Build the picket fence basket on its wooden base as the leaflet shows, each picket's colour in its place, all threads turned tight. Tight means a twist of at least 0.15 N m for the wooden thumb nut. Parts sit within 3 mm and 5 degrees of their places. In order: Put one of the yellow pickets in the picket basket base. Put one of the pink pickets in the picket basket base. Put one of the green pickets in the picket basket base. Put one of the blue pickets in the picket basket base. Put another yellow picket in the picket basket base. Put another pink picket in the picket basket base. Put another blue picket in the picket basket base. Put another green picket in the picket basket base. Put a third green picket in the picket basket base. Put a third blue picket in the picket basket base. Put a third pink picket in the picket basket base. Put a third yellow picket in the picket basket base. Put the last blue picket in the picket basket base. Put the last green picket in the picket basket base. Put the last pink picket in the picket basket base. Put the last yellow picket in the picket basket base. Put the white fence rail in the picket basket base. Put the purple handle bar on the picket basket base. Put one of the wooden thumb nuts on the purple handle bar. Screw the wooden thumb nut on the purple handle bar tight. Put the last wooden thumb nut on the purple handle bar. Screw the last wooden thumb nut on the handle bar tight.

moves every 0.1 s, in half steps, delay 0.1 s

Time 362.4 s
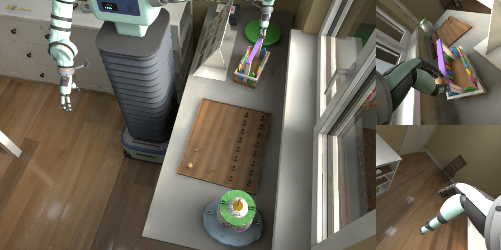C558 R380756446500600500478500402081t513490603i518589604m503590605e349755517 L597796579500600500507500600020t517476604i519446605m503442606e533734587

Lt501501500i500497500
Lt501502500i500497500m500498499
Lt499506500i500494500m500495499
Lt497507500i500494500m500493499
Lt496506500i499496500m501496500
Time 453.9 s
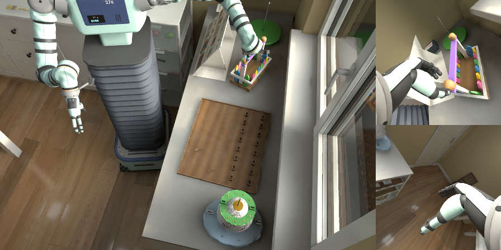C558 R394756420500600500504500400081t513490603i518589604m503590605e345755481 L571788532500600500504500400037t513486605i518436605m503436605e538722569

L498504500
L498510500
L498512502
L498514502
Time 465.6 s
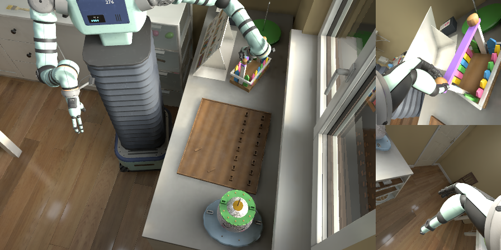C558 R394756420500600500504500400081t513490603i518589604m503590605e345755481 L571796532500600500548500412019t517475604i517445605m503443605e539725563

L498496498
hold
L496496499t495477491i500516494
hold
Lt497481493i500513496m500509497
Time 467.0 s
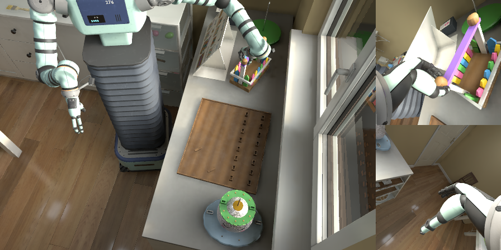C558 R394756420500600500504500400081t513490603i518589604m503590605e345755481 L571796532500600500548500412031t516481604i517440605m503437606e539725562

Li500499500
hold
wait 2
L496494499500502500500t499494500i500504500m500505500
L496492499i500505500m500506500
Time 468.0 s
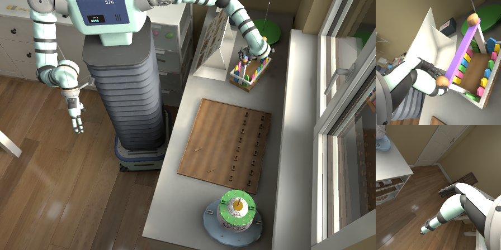C558 R394756420500600500504500400081t513490603i518589604m503590605e345755481 L571796532500600500546500411025t513479605i518441605m503442606e539725562

L498498500500502500500t501489497i500507498m500505498
L498500500500508500500t502478492i499515496m500509496
L498500500500534500500t503471487i499519493m501512495
L498500500498562500500t502473488m501511496
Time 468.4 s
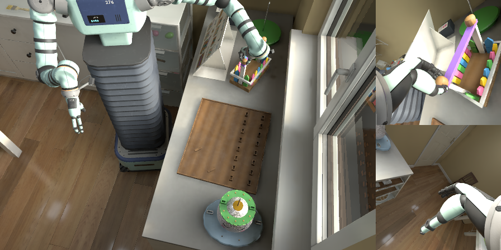C558 R394756420500600500504500400081t513490603i518589604m503590605e345755481 L571796532500600500543500410022t513477605i518442605m503442605e539725563

L498498500498572500500t501473489i499519494m501512496
L498498500500570498500t498474489e469530531
L498498500502544498500t495474489
hold
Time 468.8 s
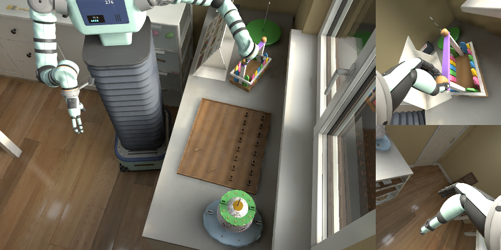C558 R393756420500600500504500400081t513490603i518589604m503590605e345755481 L570796531500600500491500400020t520475604i516442605m502444605e534729568

hold
Lt495480493i501515496m501507498
Lt498493498i501505499m501502499
L500498500498502500500t500501500i500499500m500499500
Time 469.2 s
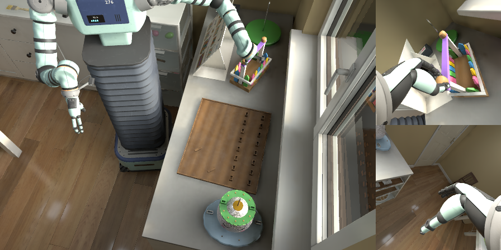C558 R393756420500600500504500400081t513490603i518589604m503590605e345755481 L570796531500600500489500401020t520475604i516442605m502444605e534730569

Lt500501500i499499500
Lt500502500i499498500m500499500
Lt500502500i499498500m500499500
Lt499507500i500494500m500495499
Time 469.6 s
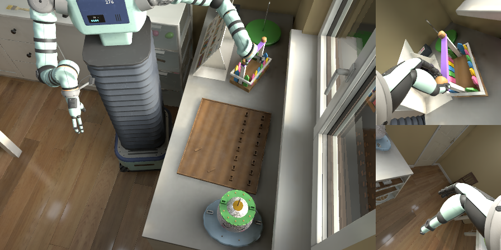C558 R394756420500600500504500400081t513490603i518589604m503590605e345755481 L571796531500600499488499401024t520477604i516440605m502442606e533730569

Lt496507500i501494500m501494499
Lt495506500i502497500
Lt495503500i502501500m501498500
Li501502500
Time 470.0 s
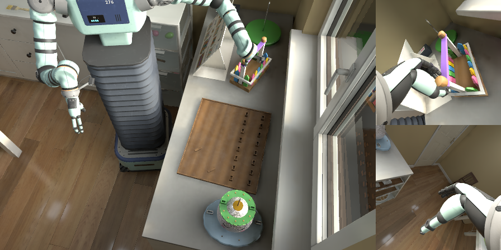C558 R394756420500600500504500400081t513490603i518589604m503590605e345755481 L571796531500600499488500401037t516484604i517435605m503436605e533730569

Lt498501500
hold
Lt499500500
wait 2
L498476500t499506500i500494500m500494500
L494454501t500509500i500492500m500492500
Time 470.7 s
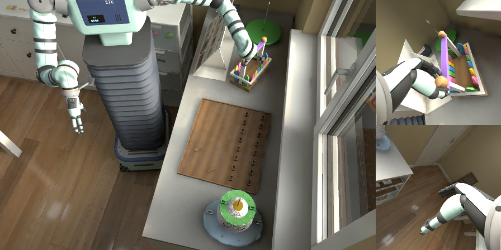C558 R394756420500600500504500400081t513490603i518589604m503590605e345755481 L571796531500600499488499401037t513485604i518436605m503436605e533730569

L483436506t500508500
L467428509
L444430513e510426529
L428440517e502436528
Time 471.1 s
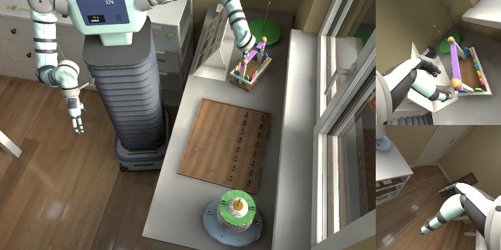C558 R394756420500600500504500400081t513490603i518589604m503590605e345755481 L566782532501600499488499401053t513493604i518429605m503428605e537718573

L436456515
L455470511
L476484505
hold
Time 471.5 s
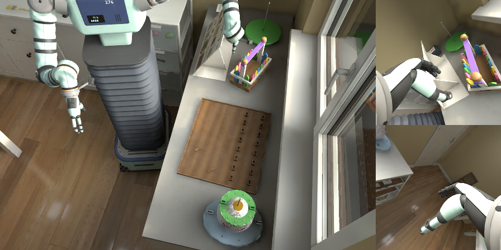C558 R393756420500600500504500400081t513490603i518589604m503590605e345755481 L554774535501600499488499401053t513493604i518428605m503428605e536706579

hold
hold
hold
hold
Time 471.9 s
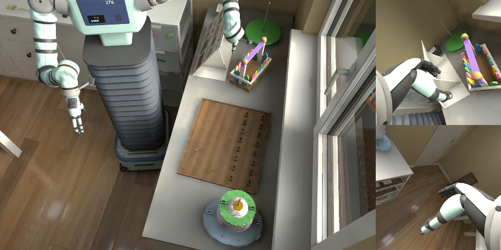C558 R394756420500600500504500400081t513490603i518589604m503590605e345755481 L554774535500600499488499401053t513493604i518428605m503428605e537705579

hold
hold
hold
hold
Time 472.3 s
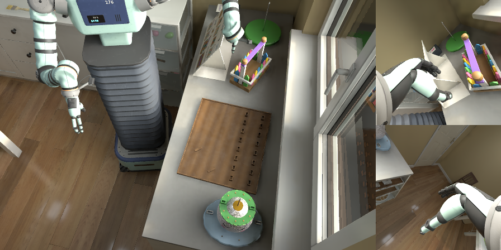C558 R393756420500600500504500400081t513490603i518589604m503590605e345755481 L553774535500600499488499401053t513493604i518428605m503428605e537705579

hold
hold
hold
hold
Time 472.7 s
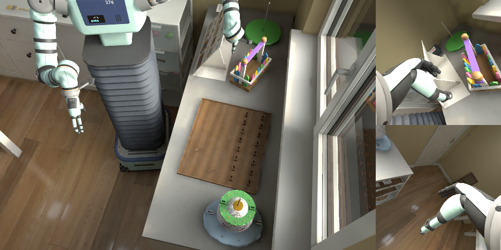C558 R394756420500600500504500400081t513490603i518589604m503590605e345755481 L554774535500600499488499401053t513493604i518428605m503428605e537705579

hold
hold
hold
hold
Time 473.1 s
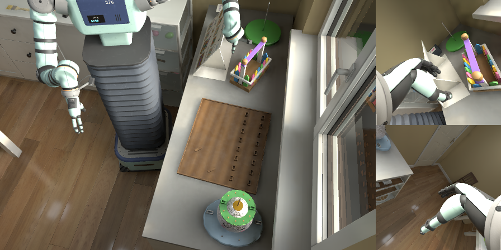C558 R394756420500600500504500400081t513490603i518589604m503590605e345755481 L554774535500600499488499401053t513493604i518428605m503428605e537705579

done
